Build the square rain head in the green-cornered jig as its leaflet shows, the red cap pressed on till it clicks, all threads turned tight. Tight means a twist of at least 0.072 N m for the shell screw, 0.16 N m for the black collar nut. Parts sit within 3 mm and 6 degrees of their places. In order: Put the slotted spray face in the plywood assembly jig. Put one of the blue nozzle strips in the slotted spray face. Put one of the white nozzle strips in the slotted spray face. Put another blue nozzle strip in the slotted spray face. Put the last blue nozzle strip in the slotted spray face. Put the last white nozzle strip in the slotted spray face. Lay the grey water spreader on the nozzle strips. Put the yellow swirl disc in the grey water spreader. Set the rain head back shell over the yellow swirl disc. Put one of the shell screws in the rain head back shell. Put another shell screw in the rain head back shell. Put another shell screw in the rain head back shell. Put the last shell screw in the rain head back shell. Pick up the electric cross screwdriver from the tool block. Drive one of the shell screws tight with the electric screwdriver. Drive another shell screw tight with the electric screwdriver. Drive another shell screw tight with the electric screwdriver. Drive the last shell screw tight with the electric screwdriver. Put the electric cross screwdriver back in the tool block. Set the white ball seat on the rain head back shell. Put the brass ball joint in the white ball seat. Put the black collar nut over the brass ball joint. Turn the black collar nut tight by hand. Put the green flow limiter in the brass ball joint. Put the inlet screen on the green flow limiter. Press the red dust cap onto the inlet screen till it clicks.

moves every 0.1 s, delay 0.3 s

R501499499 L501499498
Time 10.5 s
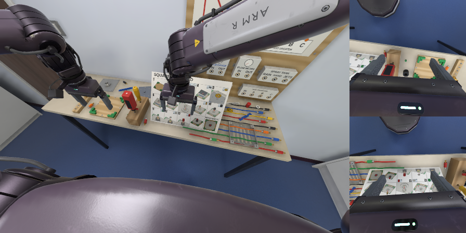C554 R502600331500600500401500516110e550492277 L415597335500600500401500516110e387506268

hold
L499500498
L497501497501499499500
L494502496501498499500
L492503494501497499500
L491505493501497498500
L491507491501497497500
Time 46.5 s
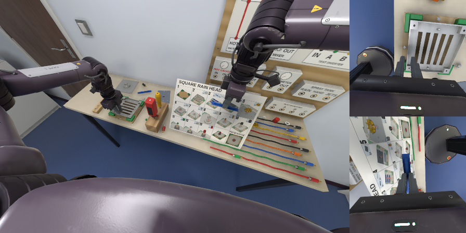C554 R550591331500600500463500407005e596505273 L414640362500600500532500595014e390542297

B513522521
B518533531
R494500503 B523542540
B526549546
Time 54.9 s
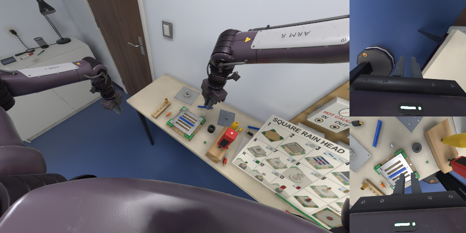C554 R540607345500600500547501411014e583509285 L415640362500600500532500595014e390542297

R513480494500482500500
R513483494500482500500
R512486495500482499500
R511490496500482500500e502498497
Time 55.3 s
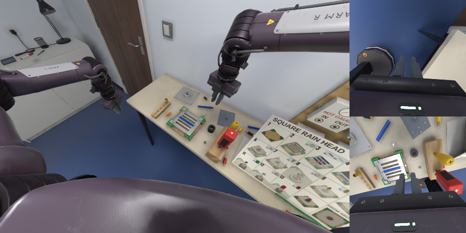C554 R546596343499600500569501428014e586504279 L415640362500600500532500595014e390542297

R508494497500487500500e504503501
R504498498500494500500e501503503
Re498502503
R501499498
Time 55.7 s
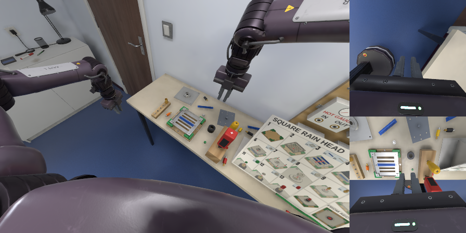C554 R551591341500600500586500449014e589502276 L415640362500600500532500595014e390542297

hold
B499500497
B497498487
B495495472
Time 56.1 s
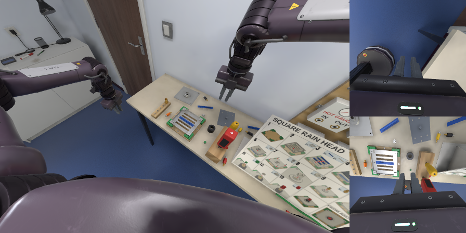C554 R551591341500600500587500451014e589503276 L414640362500600500532500595014e390542297

B492492458
B489490447
B487489438
B486489431
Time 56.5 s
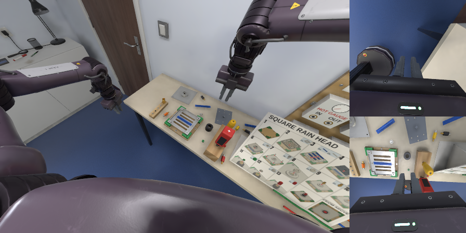C554 R552591341500600500587500451014e592503273 L415641361501600500532500595014e393542298

B485488428
B485488429
B486489432
B488490438
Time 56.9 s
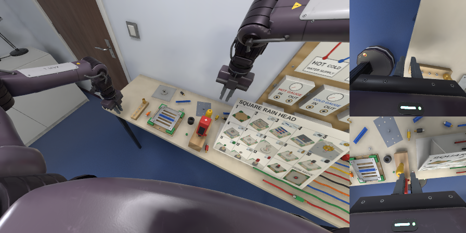C554 R551591341500600500587500451014e591503272 L415640362500600500532500595014e392542299

R500500499 B490491448
B492493460
B495495473
B498498488
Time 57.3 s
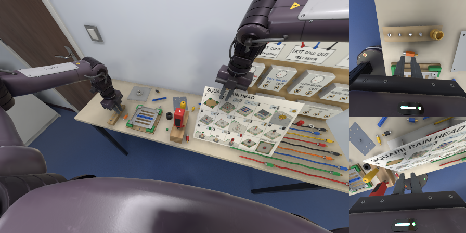C554 R551591341500600500587500451014e590503274 L414640362500600500532500595014e391542299

hold
hold
hold
hold
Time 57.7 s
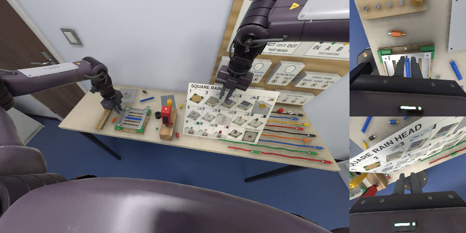C554 R551591341499600500587501451014e588503277 L414640362500600500532500595014e389542298

hold
hold
hold
hold
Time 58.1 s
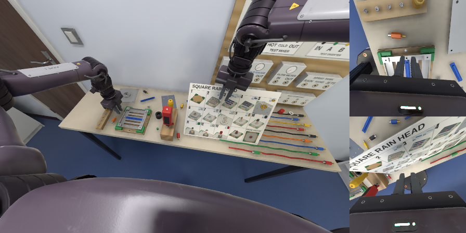C554 R551591341500600500587500451014e589503276 L415641362500600500532500595014e390542297

R499498489
R498496479
R498498475
R498502477
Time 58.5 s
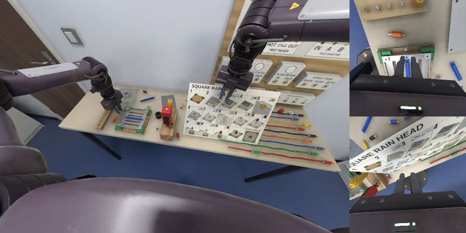C554 R551591341500600500587500451014e590502275 L414640362500600500532500595014e390542297

R499502486
hold
hold
hold
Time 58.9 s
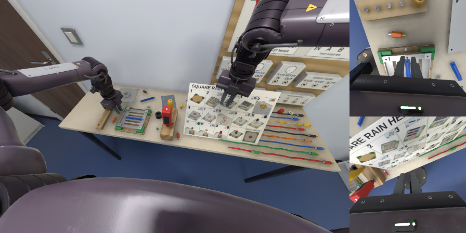C554 R550591332500600500587500451014e594502272 L414640362500600500532499595014e390542297

B500499501
B500495508
B500486520
R502500498500500500500 B499475535
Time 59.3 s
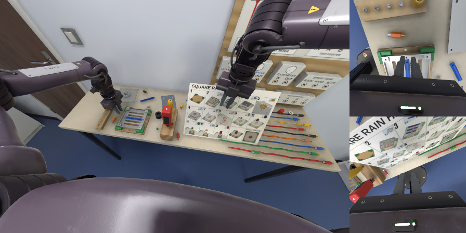C554 R550591331500600500587500451014e594502271 L415641362500600500532500595014e390542297

B499465548
B500458558
B501453565
B501450570
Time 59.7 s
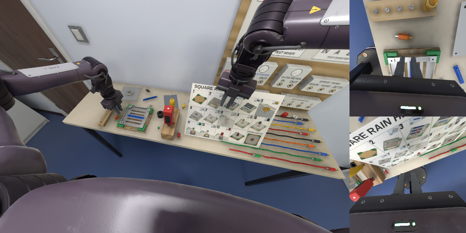C554 R551591331500600500587500451014e597502272 L415641361500600500532500595014e392542294

B501449572
B501451570
B501454565
B501460557
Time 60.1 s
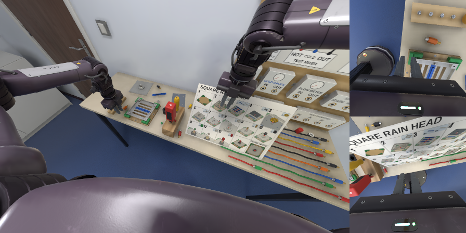C554 R550591331500600500587500451014e595502274 L415640362500600500532500595014e390542294

B500467547
B500476534
B500487519
hold
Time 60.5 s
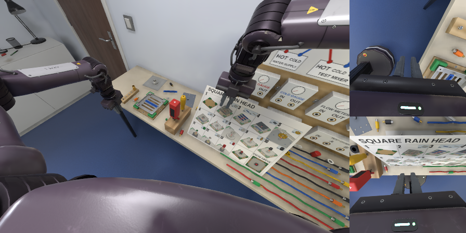C554 R550591331500600500587500451014e594502273 L414640362500600500532500595014e389542296

hold
hold
hold
hold
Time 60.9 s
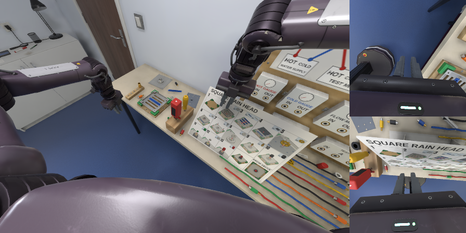C554 R550591331500600500587500451014e593502272 L414640362500600500532500595014e389542297

hold
hold
hold
hold
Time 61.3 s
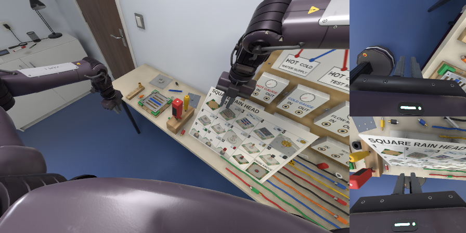C554 R550591331500600500587500451014e594502272 L415640362500600500532500595014e390542297

B499499500
B496492500
B490482500
B485472500
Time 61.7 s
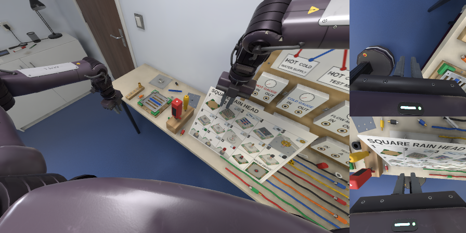C554 R550591331500600500587500451014e594502271 L415640362500600500532500595014e390542297

L505495496 B480463500
B475456500
B472450500
B470446501
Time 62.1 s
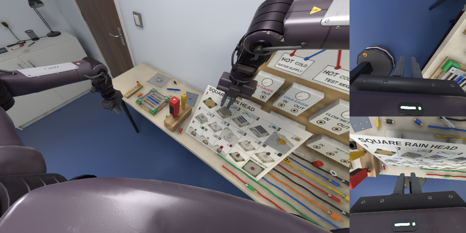C554 R551591330500600500587500451014e599502268 L416641361500600500532500595014e393542294

B469444501
B469444500
B470446500
B472449500
